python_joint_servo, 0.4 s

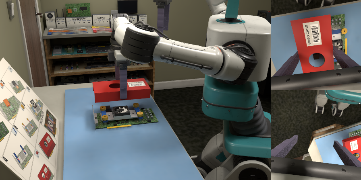R joints 145 38 -106 106 -44 98 -115, 339 -155 1126, 0 0 -100, 0 100 0, 128. L joints 109 34 -99 101 -74 88 -87, 448 128 950, 0 -1 -100, -46 89 -1, 105. Torso joints 298. Base. Camera 137 1061 1393, 24 -88 -41, -97 -26 0
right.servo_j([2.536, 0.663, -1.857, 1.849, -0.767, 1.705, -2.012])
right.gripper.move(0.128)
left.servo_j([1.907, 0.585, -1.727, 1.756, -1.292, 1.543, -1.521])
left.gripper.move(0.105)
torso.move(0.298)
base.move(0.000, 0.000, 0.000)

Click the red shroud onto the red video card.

right.servo_j([2.537, 0.662, -1.857, 1.847, -0.767, 1.707, -2.012])
left.servo_j([1.946, 0.803, -1.751, 1.949, -1.295, 1.565, -1.555])
left.gripper.move(0.094)
